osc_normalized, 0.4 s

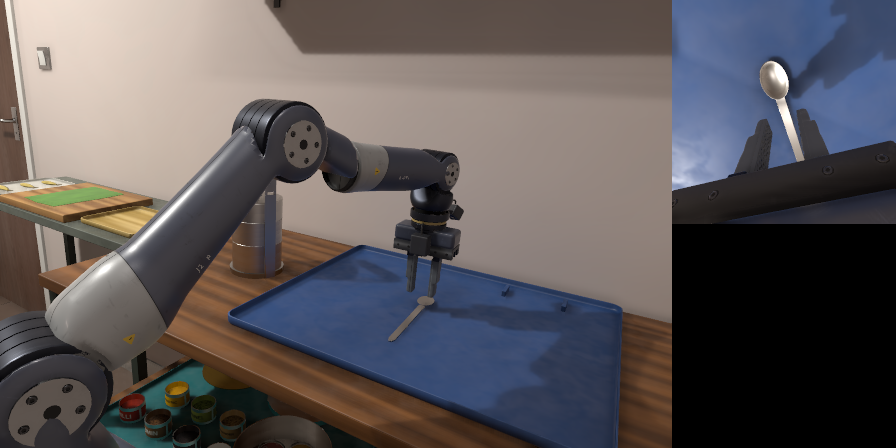R 651 -181 53, 0 0 -100, 2 -100 0, 31. Base. Camera -133 -445 401, 83 49 -28, 52 -85 5

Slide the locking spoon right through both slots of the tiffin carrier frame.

[0.020, 0.000, -0.167, 0.000, 0.000, 0.000, 0.44, 0.000, 0.000, 0.000]
